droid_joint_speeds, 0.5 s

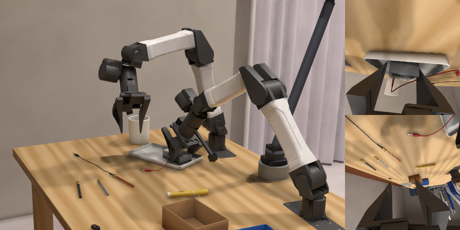R joints 8 15 86 64 50 -70, 431 -167 148, 11 67 -74, -99 12 -3, 57. L joints 70 38 84 20 89 -2, 239 -208 18, 19 -59 -79, 95 30 1, 75. Camera 930 1443 658, -36 -90 -26, -93 37 2

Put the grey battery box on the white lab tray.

[0.00, 0.00, 0.00, 0.00, 0.00, 0.00, 0.23, 0.00, -0.37, 0.07, 0.43, 0.00, 0.01, 0.01]
